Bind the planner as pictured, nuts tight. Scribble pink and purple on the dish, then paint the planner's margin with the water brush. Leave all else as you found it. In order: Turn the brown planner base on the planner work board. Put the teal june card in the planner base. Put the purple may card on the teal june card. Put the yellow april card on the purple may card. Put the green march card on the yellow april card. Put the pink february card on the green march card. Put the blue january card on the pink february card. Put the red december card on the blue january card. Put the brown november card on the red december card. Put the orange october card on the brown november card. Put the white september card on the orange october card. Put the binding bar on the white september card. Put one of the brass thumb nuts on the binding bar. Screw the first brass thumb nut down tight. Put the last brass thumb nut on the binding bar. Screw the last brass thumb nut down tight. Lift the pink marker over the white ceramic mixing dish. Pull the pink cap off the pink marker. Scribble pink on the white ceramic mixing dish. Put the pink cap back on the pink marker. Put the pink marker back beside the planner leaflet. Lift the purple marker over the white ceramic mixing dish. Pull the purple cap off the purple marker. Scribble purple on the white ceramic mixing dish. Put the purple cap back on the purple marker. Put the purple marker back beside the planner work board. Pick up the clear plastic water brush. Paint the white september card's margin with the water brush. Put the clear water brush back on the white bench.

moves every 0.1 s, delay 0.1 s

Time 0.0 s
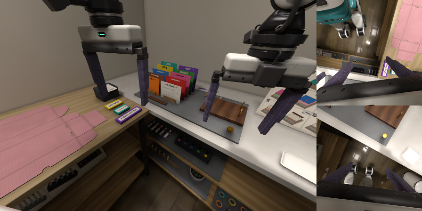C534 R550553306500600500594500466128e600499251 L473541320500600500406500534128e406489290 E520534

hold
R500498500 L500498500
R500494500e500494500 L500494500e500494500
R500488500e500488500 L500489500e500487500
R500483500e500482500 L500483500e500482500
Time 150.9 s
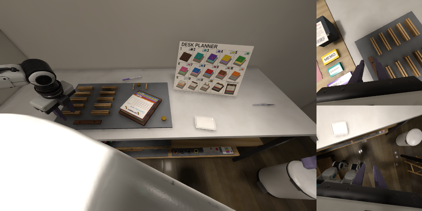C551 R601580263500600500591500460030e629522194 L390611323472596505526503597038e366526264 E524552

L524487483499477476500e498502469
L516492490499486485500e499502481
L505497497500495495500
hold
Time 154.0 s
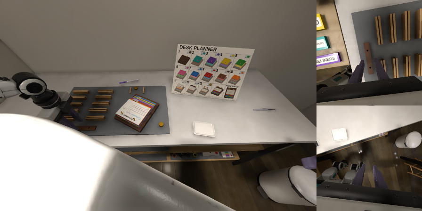C551 R601580263500600500591500460030e629522194 L398624317500600501499499600038e365526256 E524552

L501520499
L500515501
L499508499
L500502499500500500462
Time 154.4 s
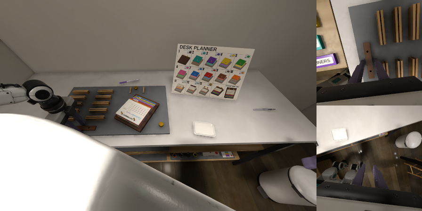C551 R601580263500600500591500460030e629522194 L398631317500600499499501600038e365527260 E524552

L500500500
hold
hold
hold
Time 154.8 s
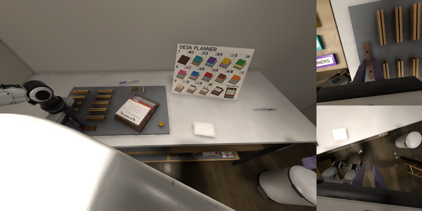C551 R601580263500600500591500460030e629522194 L398631317500600499499501600023e365527260 E524552

hold
L501497500
L506483502500501500500
L514469504500502500500
L529468505498506499500
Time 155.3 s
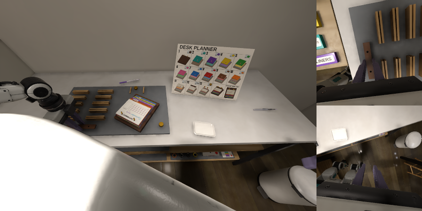C551 R601580263500600500591500460030e629522194 L401624318500600500500500600023e365526259 E524552

L544474507497511499500
L554481506496514500500
L557485503497515500500
L558484503498515499500
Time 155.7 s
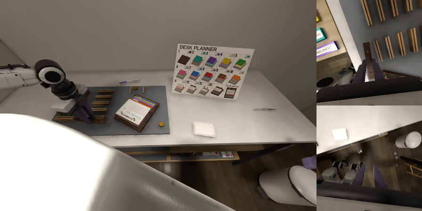C551 R601580263500600500591500460030e629522194 L420615320500600495517505598023e367529269 E524552

L558483504500515499500
L558487505501515499500
L556492505503515499500e530510549
L546502504504511499500
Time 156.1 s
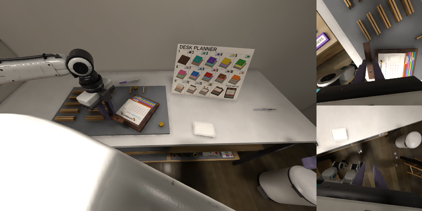C551 R601580263500600500591500460030e629522194 L446609321500600496540504592023e376536291 E524552

L533511502504507499500
L517510501502504499500
L505504501
hold
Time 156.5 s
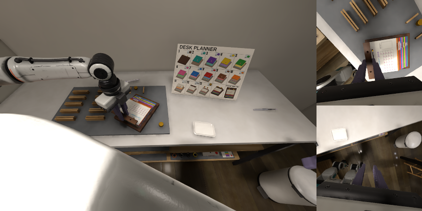C551 R601580263500600500591500460030e629522194 L458612322500600500548500587023e385539304 E524552

hold
hold
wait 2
L503500504
L505501508
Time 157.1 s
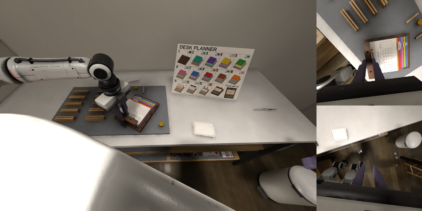C551 R601580263500600500591500460030e629522194 L458612322500600500548500588023e385539304 E524552

L506501510
L506501509
L504500506
hold
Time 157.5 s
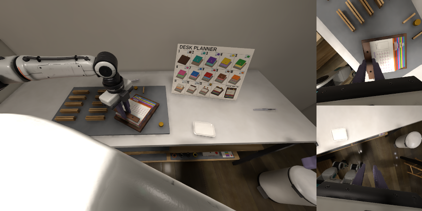C551 R601580263500600500591500460030e629522194 L460613327500600500548500588023e388539307 E524552

L500502500
L500505500
L500505500
L500504500
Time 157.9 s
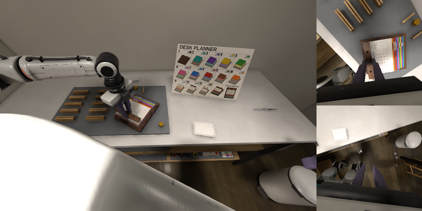C551 R601580263500600500591500460030e629522194 L461614327500600500548500588023e388540307 E524552

L500504500
hold
hold
hold
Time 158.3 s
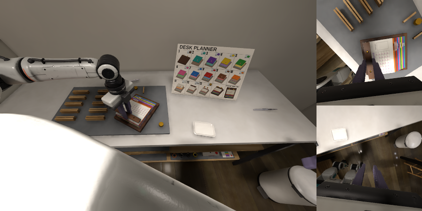C551 R601580263500600500591500460030e629522194 L461615327500600500548500588023e388540307 E524552

L500503500
L500507500
L500508500
L500507500
L500506500
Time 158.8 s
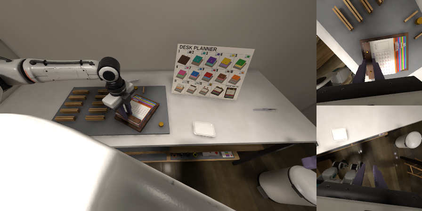C551 R601580263500600500591500460030e629522194 L461617327500600500548500588023e388541307 E524552

hold
hold
L500502500
L500500500
hold
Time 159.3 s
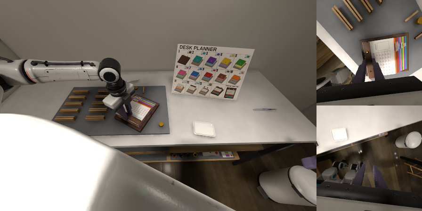C551 R601580263500600500591500460030e629522194 L461618327500600500548500588023e389541307 E524552

hold
L500498500
hold
L500498500
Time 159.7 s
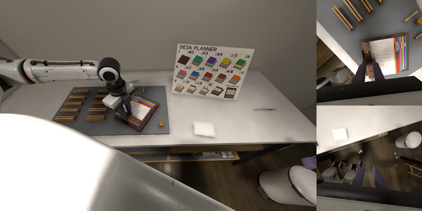C551 R601580263500600500591500460030e629522194 L461617327500600500548500588023e388541307 E524552

hold
L500500500
L500501500
L500502500
hold
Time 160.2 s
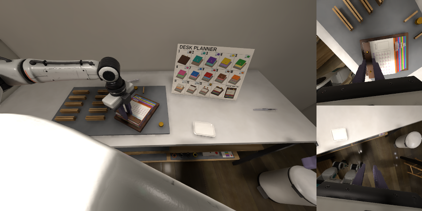C551 R601580263500600500591500460030e629522194 L461617327500600500548500588023e388541307 E524552

L500501500
hold
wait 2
L500502500
L500504500
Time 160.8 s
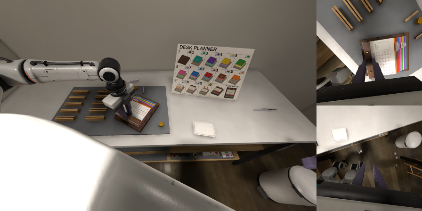C551 R601580263500600500591500460030e629522194 L461618327500600500548500588023e388541307 E524552

hold
hold
L500502500
L500500500500500500513
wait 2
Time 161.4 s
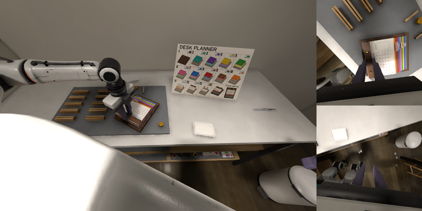C551 R601580263500600500591500460030e629522194 L461618327500600500548500588023e389541307 E524552

hold
L500498500
L499487499
L499476498500500499464
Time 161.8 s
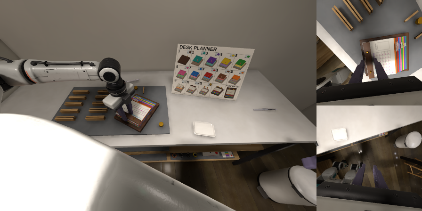C551 R601580263500600500591500460030e629522194 L461617327500600500548500588036e388540307 E524552

L496476492499500498500
L492484487499500497500
L491502486499500500500
L493518488500500503500
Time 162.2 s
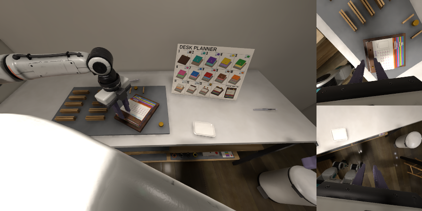C551 R601580263500600500591500460030e629522194 L458608323503600500548499588013e384538303 E524552

L497525493
L500523498
L501514502
L502504504
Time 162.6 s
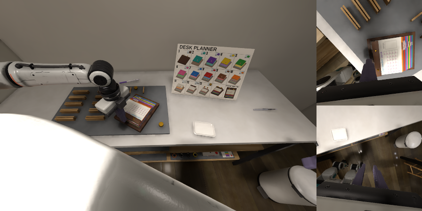C551 R601580263500600500591500460030e629522194 L457617320500600500548500588000e384540303 E524552

L502500504
L502500503
L501500502
L501500502
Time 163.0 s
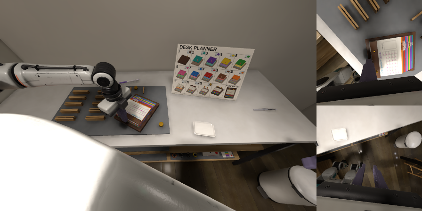C551 R601580263500600500591500460030e629522194 L458618322500600500548500588000e385541304 E524552

hold
hold
hold
L498490497
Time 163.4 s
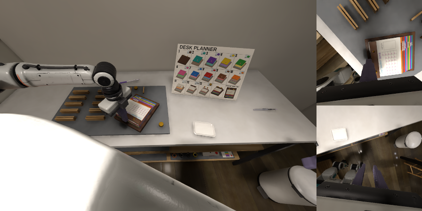C551 R601580263500600500591500460030e629522194 L458618322500600500548500588000e386541304 E524552

L496481495501498500500
L496477505500490501500e499489500
L498477521498481502540e505492507
L500482534497473501540e510496511
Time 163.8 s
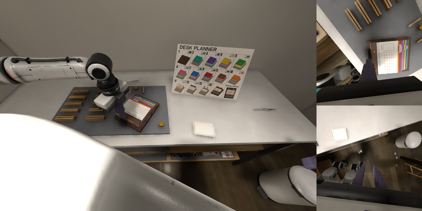C551 R601580263500600500591500460030e629522195 L457610324499600500539500592000e384538303 E524552

L500489539497468500540
L501494542497466500534
L501498543497465500500
L501502543499465500500
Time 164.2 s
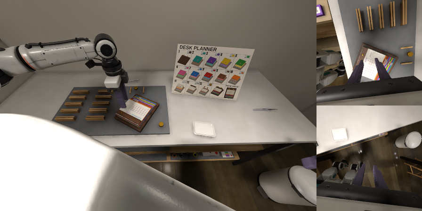C551 R601580263500600500591500460030e629522194 L457606341501600494490506599044e389538308 E524552

L501505542500465500500
L502506543500465500500
L504507543501465500500
L506509542501465501500
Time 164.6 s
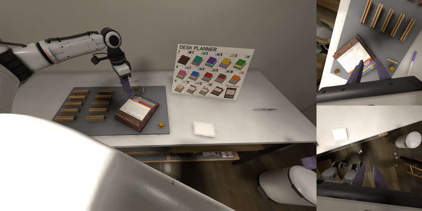C551 R601580263500600500591500460030e629522194 L458607360504600493440508579044e397539314 E524552

L506509542501465501500e525500515
L507510541502465502500e528500515
L507511540502465503500
L506514537502466503500
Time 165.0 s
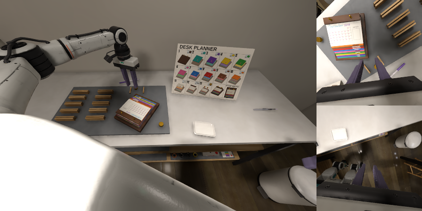C551 R601579263500600500591500460030e629522194 L461612381505600496405506530044e413541323 E524552

L504517533503468504500
L502521524503475504500
L500522516502483503500
L499514508502492502500
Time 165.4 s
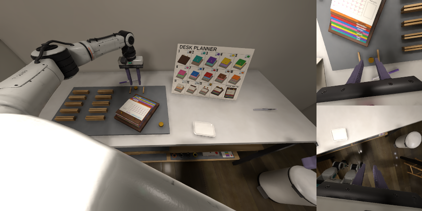C551 R601580263500600500591500460030e629522194 L462619391501600499400501494044e423544326 E524552

L500505503501498501500
hold
hold
hold
hold
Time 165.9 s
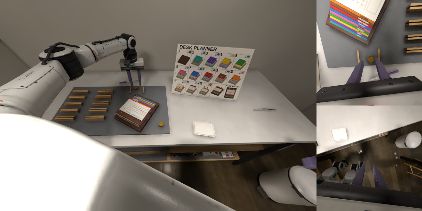C551 R601580263500600500591500460030e629522194 L462622392500600500401500489044e427545327 E524552

hold
L498501500500500500491
L497502500
L496503500
L497504500
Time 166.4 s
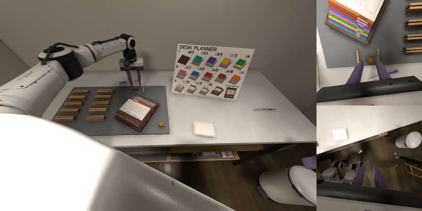C551 R601580263500600500591500460030e629522194 L461622392500600500401500489044e426545327 E524552

L498509500
L499514500
L500516500
L500515500
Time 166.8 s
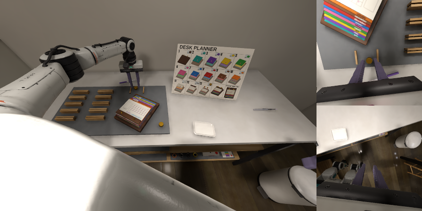C551 R601580263500600500591500460030e629522194 L460626392500600500401500489035e426547326 E524552

L500509501501500500500
L500504500501500500465
hold
hold
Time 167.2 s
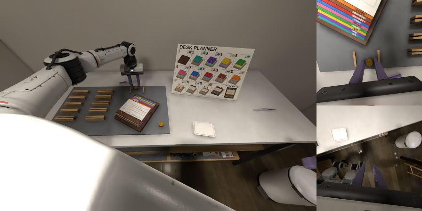C551 R601580263500600500591500460030e629522194 L460630392500600500401500489034e427549326 E524552

hold
L500497500500499500500
L497482496500496500500
L494467490500491500500e477481498
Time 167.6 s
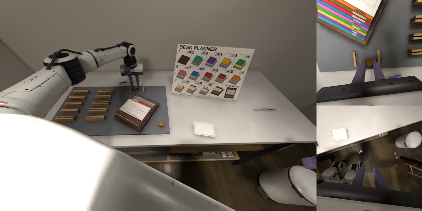C551 R601580263500600500591500460030e629522194 L460629392500600500401500488025e424548326 E524552

L488465479500482499500e463481492
L485471467499475499500
L486477459499471499500
L490481454499469499500
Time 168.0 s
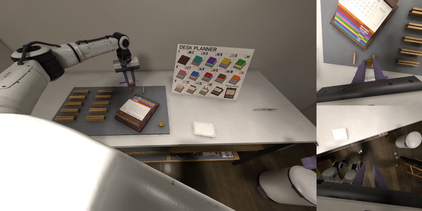C551 R601580263500600500591500460030e629522194 L456617383500600502407501464025e411542322 E524552

L493483452499468500500
L494485451499468500500
L495486450499467500500
L496486450499466499500
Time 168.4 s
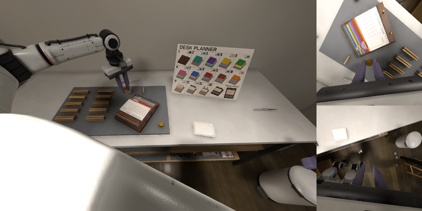C551 R601580263500600500591500460030e629522194 L452608360500600502439502421025e392539310 E524552

L496489449499466499500
L496495450498467499500
L498505458498472500500
L499512468498478500500
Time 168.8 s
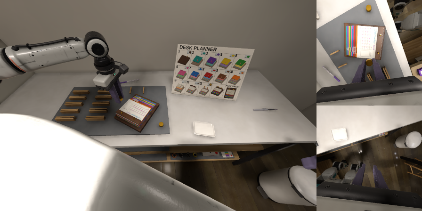C551 R601580263500600500591500460030e629522194 L450604341500600502479502402025e384538303 E524552

L499510482498488500500
hold
L500500499
L500500500500500500500
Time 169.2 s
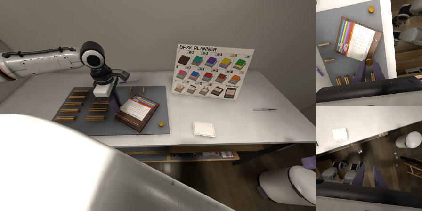C551 R601580263500600500591500460030e629522194 L450608332500600500500500400025e382538300 E524552

hold
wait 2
L504507499
L507513498e503499505
L506509499e503499504
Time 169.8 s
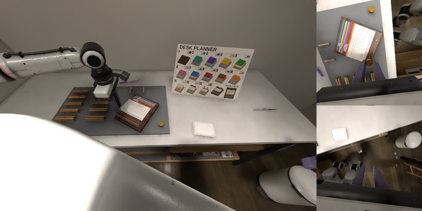C551 R601580263500600500591500460030e629522194 L450609332499600500500500400025e382538301 E524552

L502502500
L500503500
L500505500
L500506500
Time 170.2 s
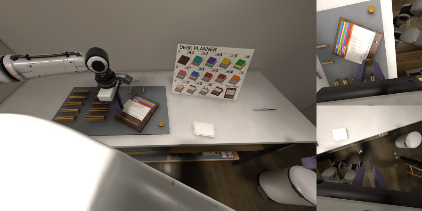C551 R601580263500600500591500460030e629523194 L452612331500600500500500400025e383538302 E524552

L500506500
L500504500
hold
hold
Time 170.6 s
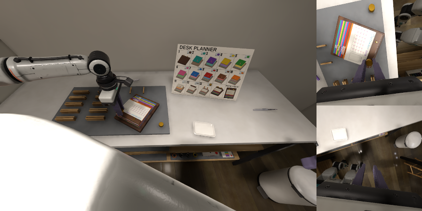C551 R601580263500600500591500460030e629522194 L452614331499600500500500400025e383539302 E524552

hold
L500502500
L500504500500504499500
L500503500500524499500
L501501500500546500500
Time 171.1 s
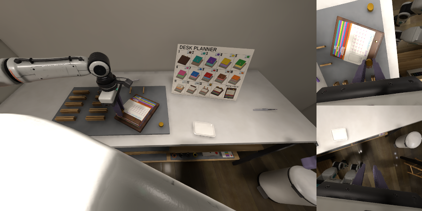C551 R601580263500600500591500460030e629522194 L451615331500600500484500401025e383539301 E524552

L501501500500555500500
L501501500499556500500
L501501500499556500500
L501501500500557500500
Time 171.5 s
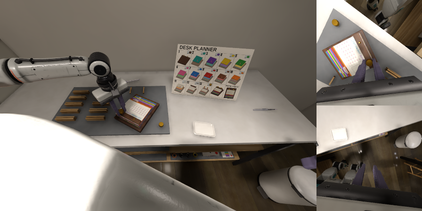C551 R601580263500600500591500460030e629523194 L452615332500600500415500447025e383539302 E524552

L501501499500557500500e500496501
L501501499500556500500
L500501499500556501500
L500501500500557501500
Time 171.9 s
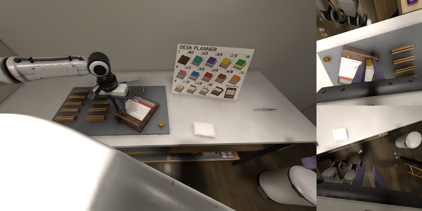C551 R601580263500600500591500460030e629522194 L452615332500600500402500520025e383538302 E524552

L500501500500557501500
L500501500500557501500
L500501500500557501500
L500501500500556500500
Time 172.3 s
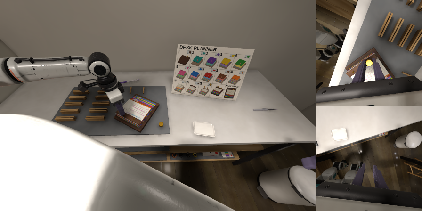C551 R601580263500600500591500460030e629522194 L452615332500600500463500593025e383539302 E524552

L500501500500556500500
L500501500500557500500e501498501
L500501500500557500500
L500501500500556500500
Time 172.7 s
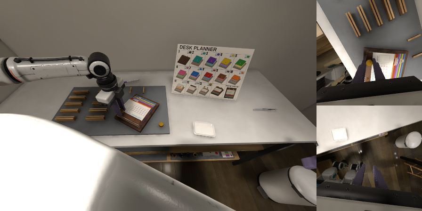C551 R601580263500600500591500460030e629522194 L452615331500600500547499588025e383538302 E524552

L500501500500556501500
L500501500500557501500
L500501500500557500500e501497501
L500501500499556500500
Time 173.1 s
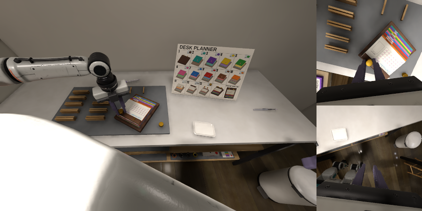C551 R601580263500600500591500460030e629522194 L452615331500600500598500521025e383538302 E524552

L500501500500556500500
L500501500500557500500
L501501500500557500500
L501501500500552500500
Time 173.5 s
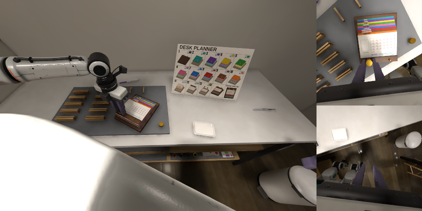C551 R601580263500600500591500460030e629522194 L452615331500600500579500439025e383538302 E524552

L501501500500532500500
L501501500500511500500
L501501500500502500500
hold
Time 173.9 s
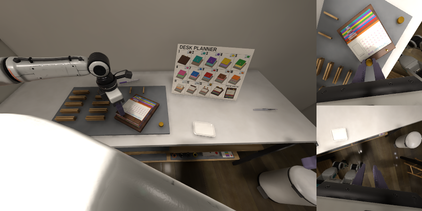C551 R601580263500600500591500460030e629522194 L452615331500600500558500419025e383538302 E524552

L501501500500500500510
hold
hold
hold
L500500500500495500500
